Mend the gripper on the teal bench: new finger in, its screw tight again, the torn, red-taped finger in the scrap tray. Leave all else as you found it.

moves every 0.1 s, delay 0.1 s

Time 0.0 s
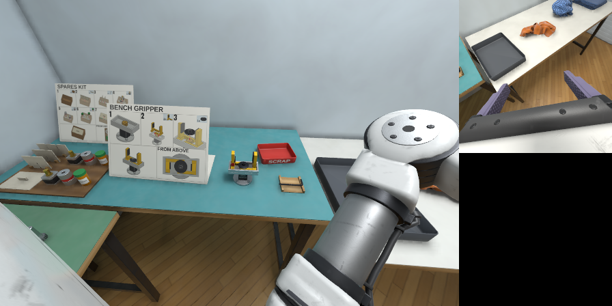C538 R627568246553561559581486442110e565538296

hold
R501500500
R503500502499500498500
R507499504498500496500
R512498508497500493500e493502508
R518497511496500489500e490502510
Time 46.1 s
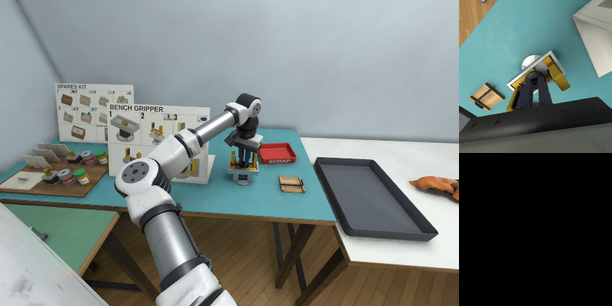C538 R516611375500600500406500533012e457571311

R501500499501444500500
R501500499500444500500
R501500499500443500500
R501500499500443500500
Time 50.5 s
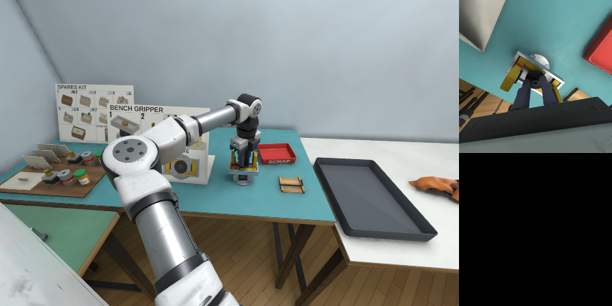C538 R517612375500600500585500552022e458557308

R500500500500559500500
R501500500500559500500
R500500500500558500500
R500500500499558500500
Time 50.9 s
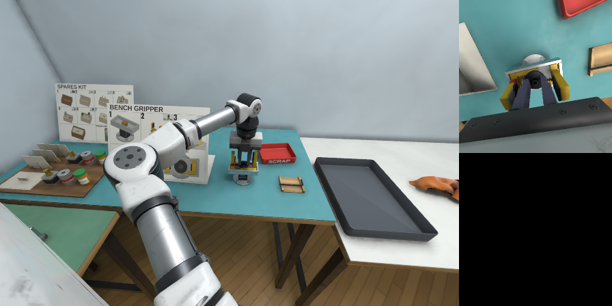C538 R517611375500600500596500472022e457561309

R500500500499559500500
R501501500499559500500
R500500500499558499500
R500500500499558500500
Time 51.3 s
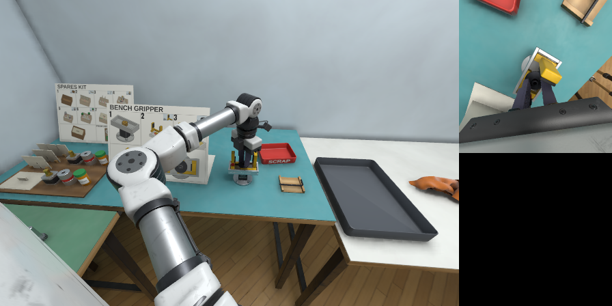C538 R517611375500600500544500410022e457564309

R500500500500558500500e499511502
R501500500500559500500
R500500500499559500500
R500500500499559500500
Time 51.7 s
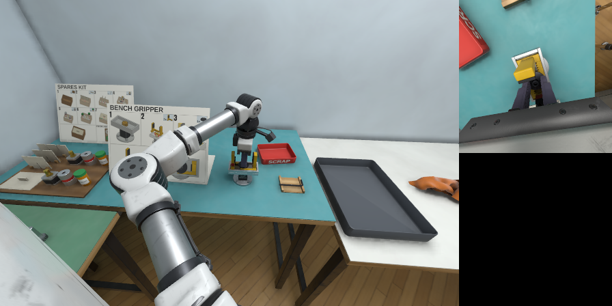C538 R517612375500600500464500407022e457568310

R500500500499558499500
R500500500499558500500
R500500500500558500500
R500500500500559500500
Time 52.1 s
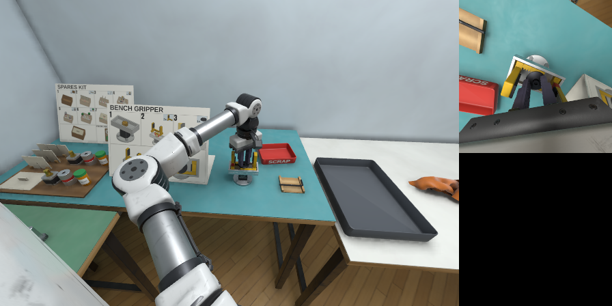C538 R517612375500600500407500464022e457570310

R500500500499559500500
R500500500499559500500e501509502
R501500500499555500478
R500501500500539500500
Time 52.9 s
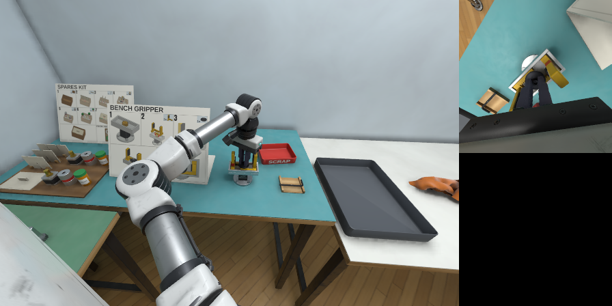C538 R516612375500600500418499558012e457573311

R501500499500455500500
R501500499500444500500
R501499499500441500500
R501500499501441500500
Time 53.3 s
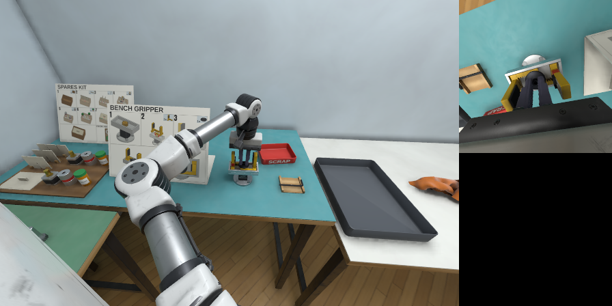C538 R516612375500600500400500492012e457571311

R501500499501441500500
R501500499500441500500
R501500499500441500500
R501499499500441500500
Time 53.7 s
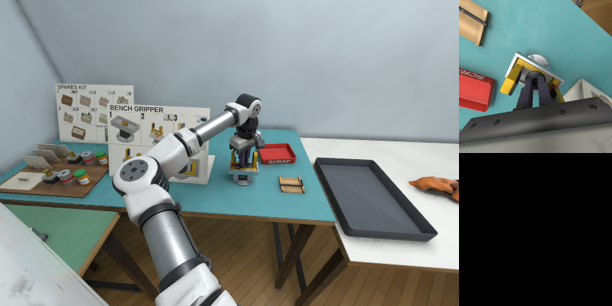C538 R516612375500600500438500422012e457569310

R501499499501440500500
R501499499501440500500
R501499499501441500500
R501499499501441500500
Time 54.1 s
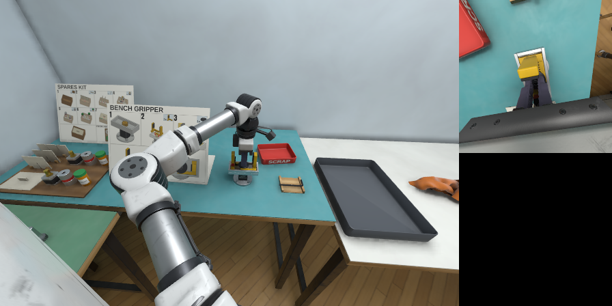C538 R516612375499600500515500401012e457567310

R501499499501441500500
R501499499501441500500
R501499499501441500500
R501499499501441500500
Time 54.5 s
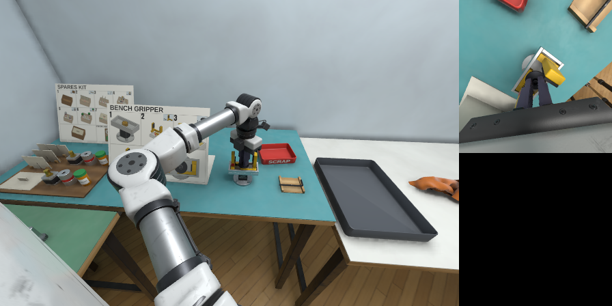C538 R517612375500600500583500444012e457564309

R501499499501440500500
R501499499500440500500
R501499499500441500500
R501499499500441500500
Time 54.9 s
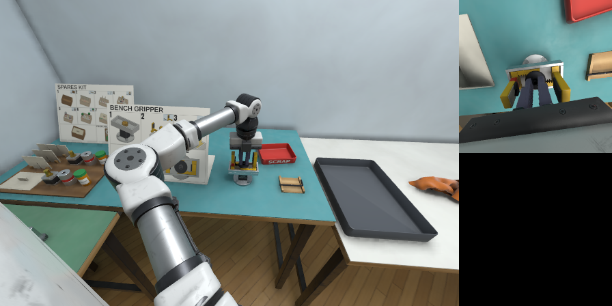C538 R517612375500600500597500523012e457560308

R500499500501441500500
R500500500501441500500
R500500500500441500500
R500500499500442500500
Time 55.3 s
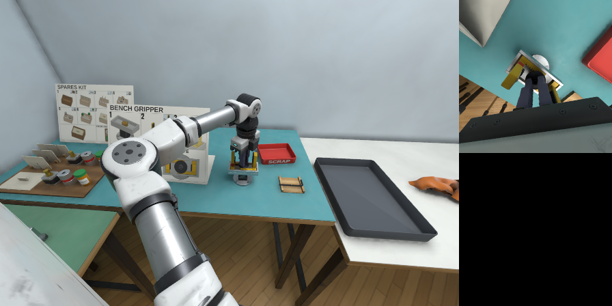C538 R517612375500600500549500587012e458555307

R500499500500446500500
R500499500500465501500
R500499500500486500500
hold
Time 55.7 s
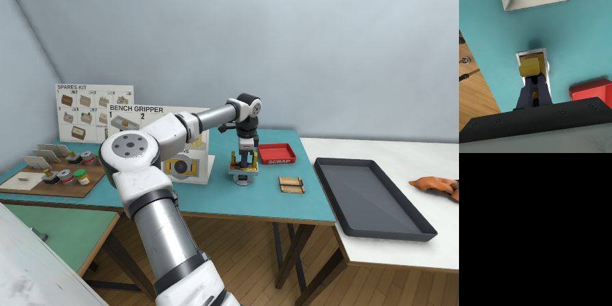C538 R517611375500600500499500600012e459552307

hold
hold
R500499500
R500498500
R500497500
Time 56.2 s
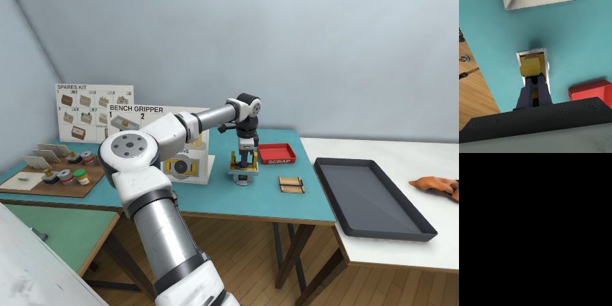C538 R517611375500600500499500600012e459552307

R500497500
R500498500
hold
hold
R500491499
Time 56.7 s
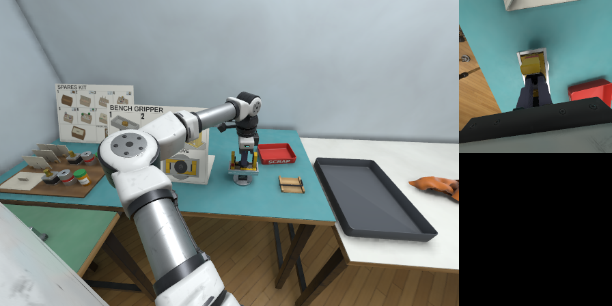C538 R517610375500600500499500600012e459552307

R500483496500501500500e499498498
R502485481500507500500e489505493
R504495464500515500500
R505502450500521500500
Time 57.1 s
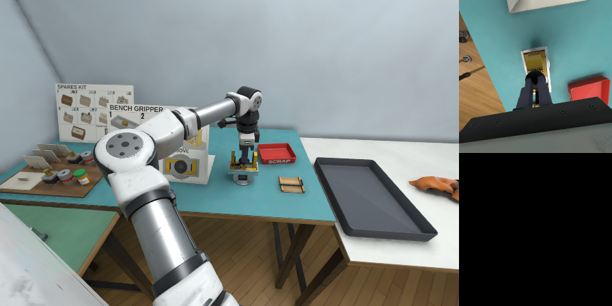C538 R517605370500600500506500600012e455552303

R507505443500525500500
R510509444499529500500
R513512450499534500500
R517513462499538499500e492515498
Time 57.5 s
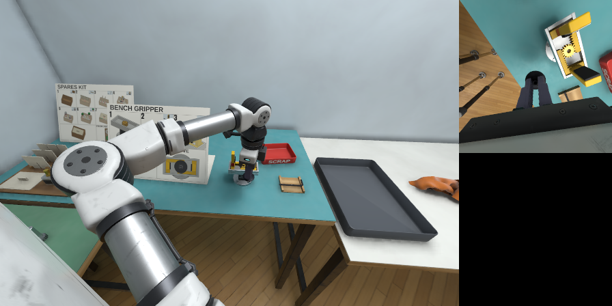C538 R520608349499600501542500591012e447553296

R520514474499541499500e500519508
R523515492499542500500e509519518
R524516508499541500500e517515523
R524515527499538500500e525509527
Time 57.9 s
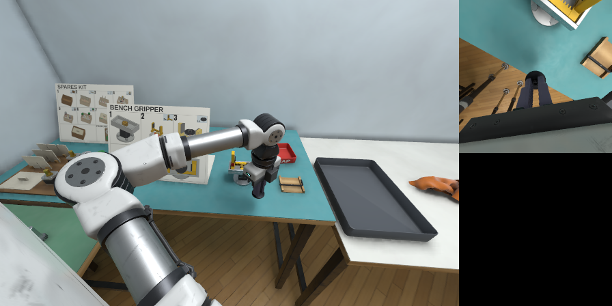C538 R528614341500600500585500553012e449560302

R523514539500534500500
R518519536501525500500
R512525524501516500500
R505524512501507500500
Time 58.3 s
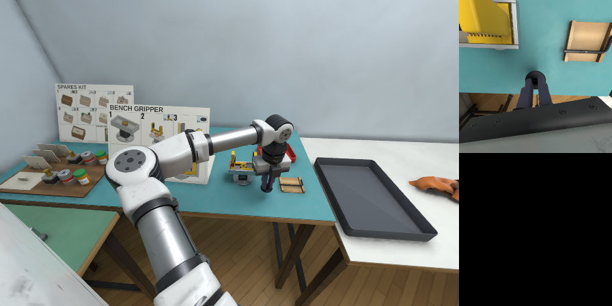C538 R537621354500600499599500514012e459565311

R502519504
R500511500
hold
R500500500500500500500
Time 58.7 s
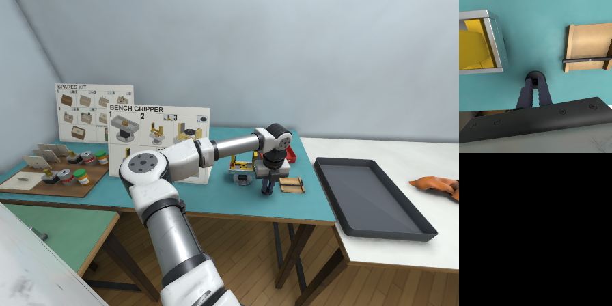C538 R538628356500600500600500510012e460567312

hold
R500500500
R500501500
R500503500
R500503500
R500503499
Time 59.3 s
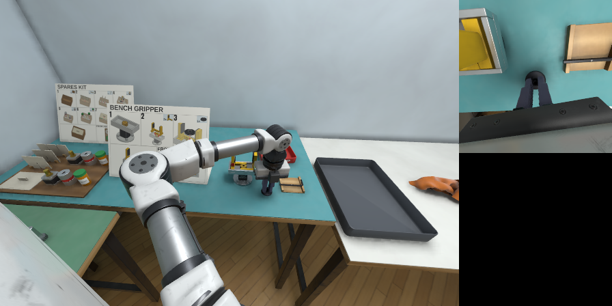C538 R538629356500600500600500510012e460568312

R500502499
R500502500
R500502500
R500502500
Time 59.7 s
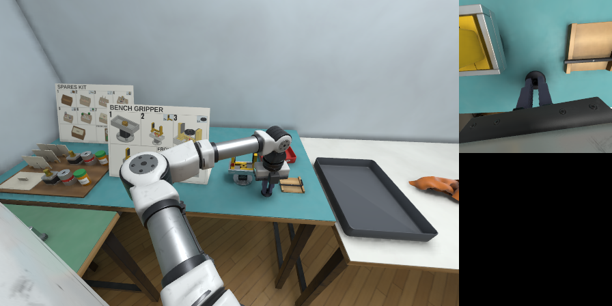C538 R538630356500600500600500510012e459568312

R500500500
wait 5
R500500500500500500515
hold
hold
hold
hold
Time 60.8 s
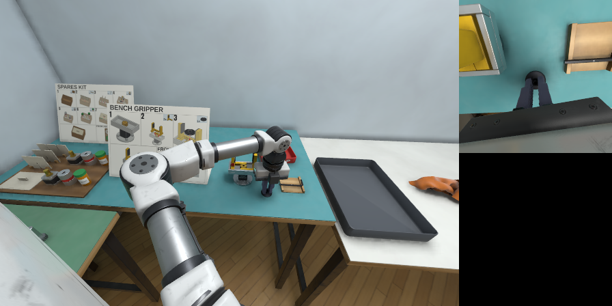C538 R538630356500600500600500510020e459568312

hold
hold
R500494500
R500485500
R496471503501500500500
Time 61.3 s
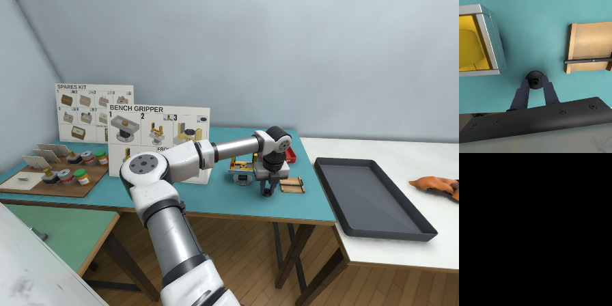C538 R538628356500600500600500510027e460567312

R489460506503501500500
R479452511508502501500
R469450515514502501505
R461452520521504501500
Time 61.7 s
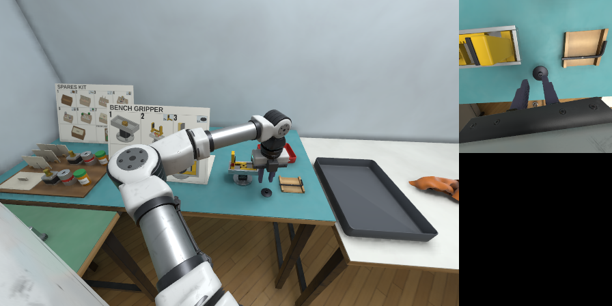C538 R532612359499600508600500508027e455557305

R457455524529506501506e463488458
R459461525535507500500
R463468523538507500500
R470477520536506499500
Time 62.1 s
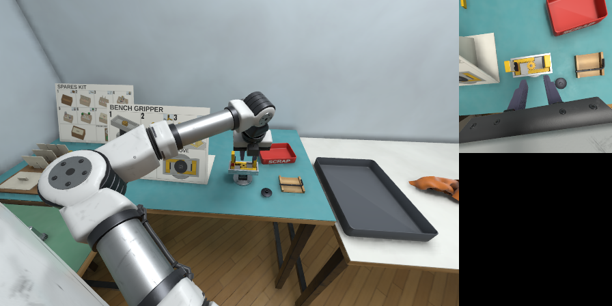C538 R515594368501588548600499500033e439555287

R478486515530506499500
R487498511520504499500
R495510509
R499512506
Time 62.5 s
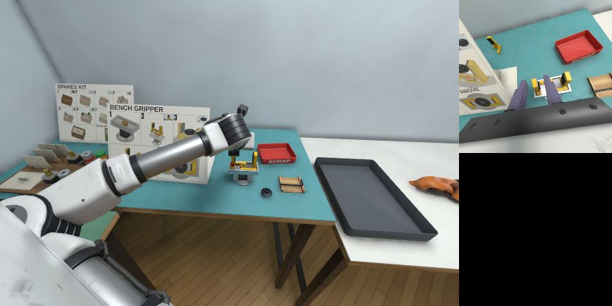C538 R507590374506565576600500493033e431563277

R500508503500500500500
R500502500
hold
hold
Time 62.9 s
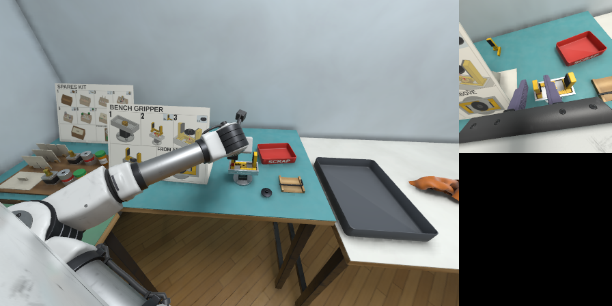C538 R507593375506564576600500492033e431565278

R500505502
R499512504
R499519506
R499522506
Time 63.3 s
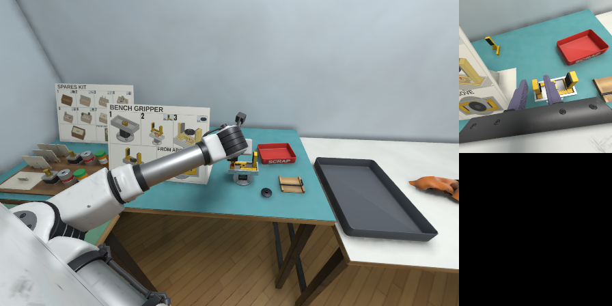C538 R507597376506564576600500493033e431567279

R500521506
R500517505
R501510504
R500504502
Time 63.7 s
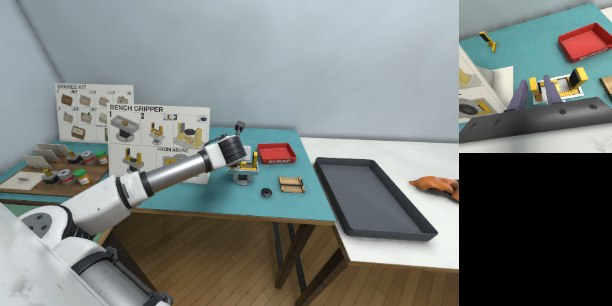C538 R507604379506564576600500493033e431571280

R500501500
R500500499500500500467
hold
R500500500
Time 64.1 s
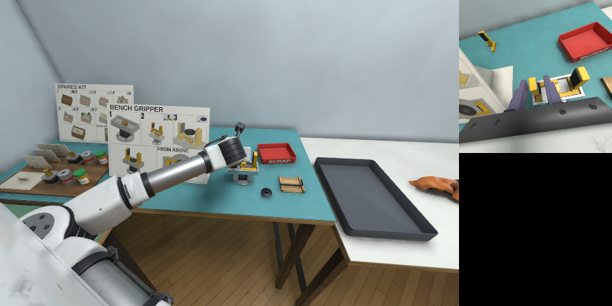C538 R507604379506564576600500493033e431572280

hold
hold
hold
hold
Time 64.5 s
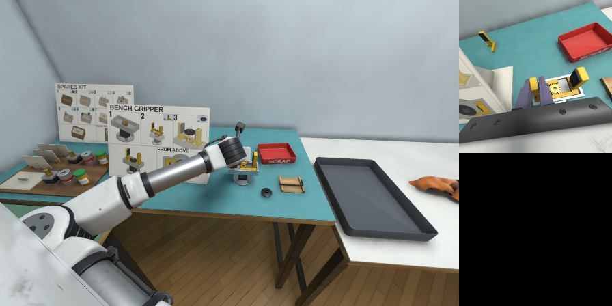C538 R507604379506564576600499493015e431572280

hold
R499492500
R500482501
R504474507
R511474515500501500500e511481514
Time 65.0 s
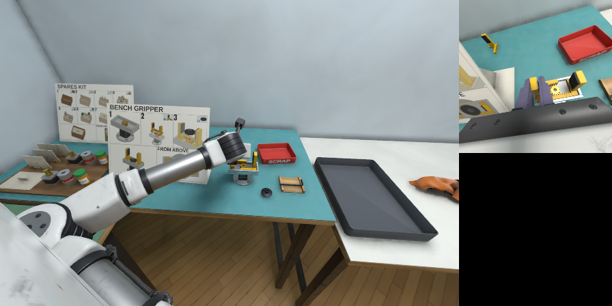C538 R507598380506564576600500493014e432568281

R523485528500503500500
R533498539500505500500
R540508545500507500500
R542509544501507500500
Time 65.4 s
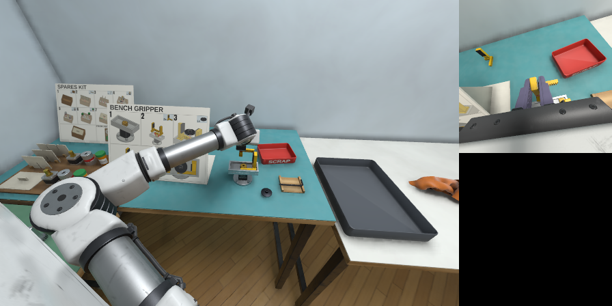C538 R519595394511565575599500486014e442566295

R545510541501507500500
R548510538500508500500
R551511535500509500500
R551512530500509500500
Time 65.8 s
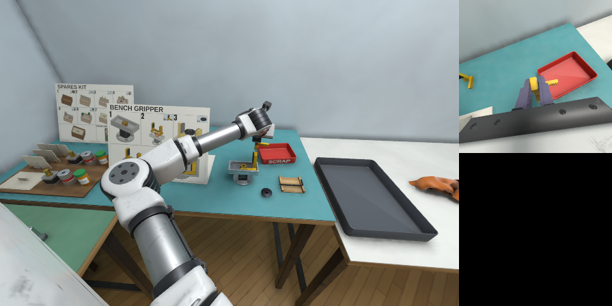C538 R538599410519565574597499475014e457570311

R547515521500508500500
R540517513500507500500e527508517
R524518506e515507509
R509518502500502500500
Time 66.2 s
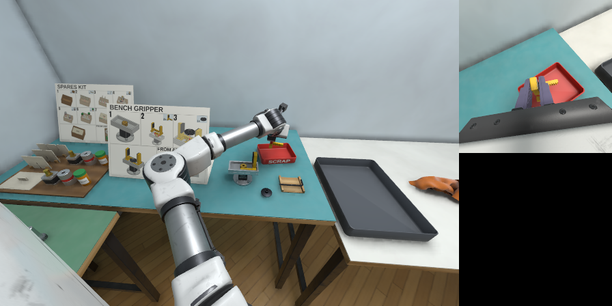C538 R554605416526565571594499467014e469573318

R501511500
R500504499
hold
hold
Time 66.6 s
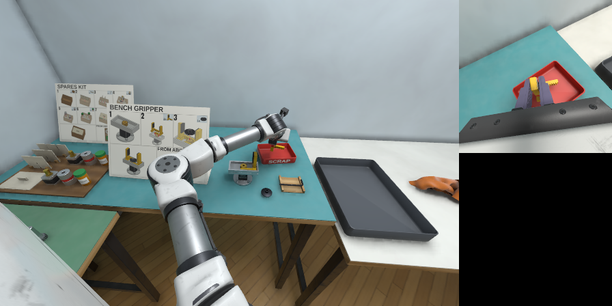C538 R554608416526565571594499466014e469574319

R500509502
R501517503
R501522503
R501520502
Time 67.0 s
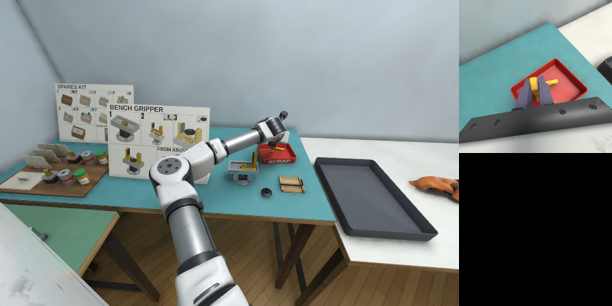C538 R555614417526565571594499466014e469577319

R500516501
R500511500
R500505500
R500504500500500500521
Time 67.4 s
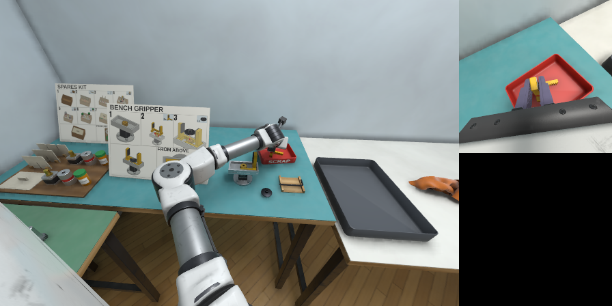C538 R555618418527564572594498466014e469580319

hold
hold
hold
R499498499
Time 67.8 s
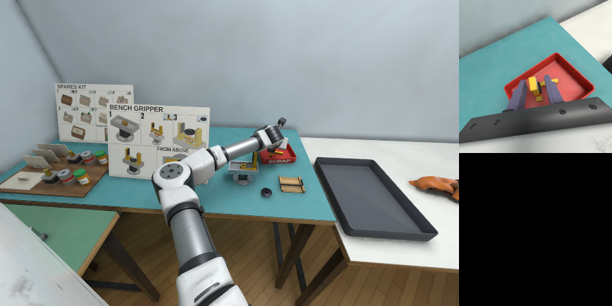C538 R555619418527565571594498466035e469581319

R498492498
R498485496
R498482495
R498484495
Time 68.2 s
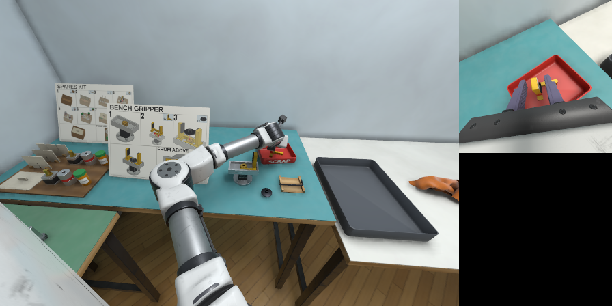C538 R554614416527565571594499466035e468578318

R498491497
hold
R500500500
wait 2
R500495500e500493500
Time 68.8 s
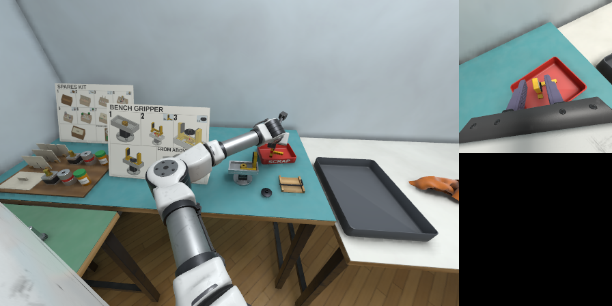C538 R554611415527565571594499466035e468577318

R500488500e500485500
R500479500e500478500
R500474500e500475500
R500470500e500473500
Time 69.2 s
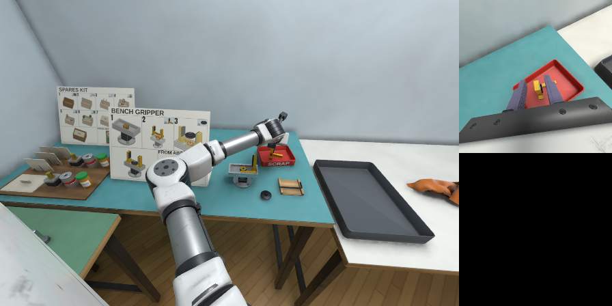C538 R554611415527565571594499466035e468575318

R500472500e500473500
R500475500e500475500
R500477500e500476500
R500480500e500479500
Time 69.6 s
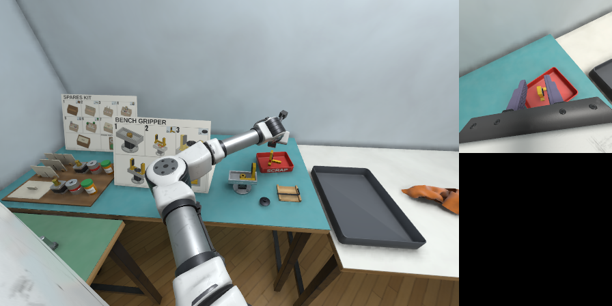C538 R554610415527565571594499466035e468575318

R500487500e500484500
hold
hold
hold
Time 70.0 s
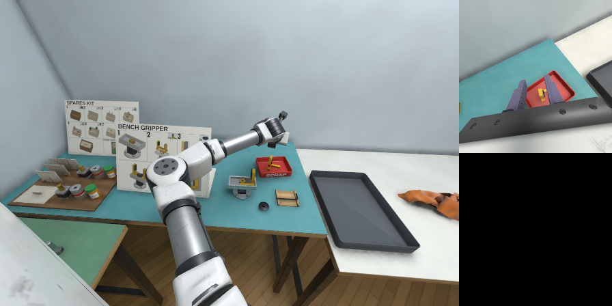C538 R554611416527565571594499466035e468576318

hold
hold
R500500499500500501500
R500502499499502502500
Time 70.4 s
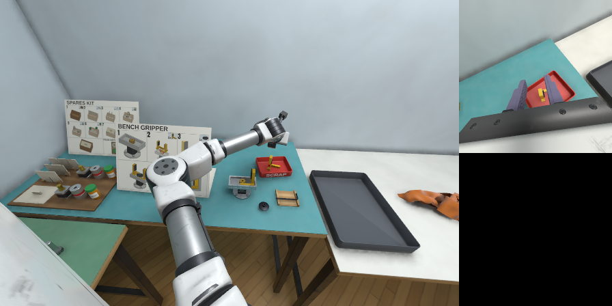C538 R554611415526565571594499466035e468576318

R501505497499504505500
R501508496498506508500
R501511494497508511500
R501514492496510513500
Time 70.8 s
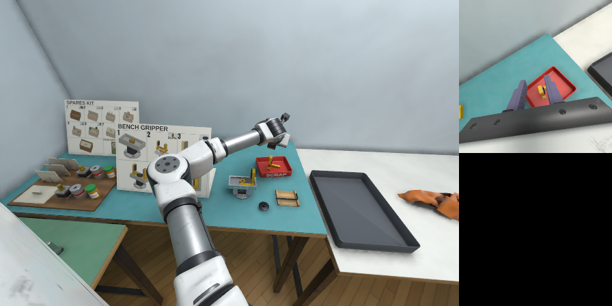C538 R554614414525569567591508459035e469574319

R501516490495513515500
R501517488494516517500
R501517486493518518500
R501517485492521519500e510488503
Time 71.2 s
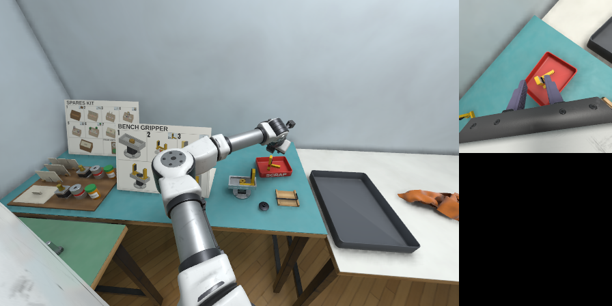C538 R555621409521580557576523439035e472570320

R500517483491523519500e513485504
R499514482491525519500e514484504
R500513480490526518500e514486503
R500510479490528516500e514485503
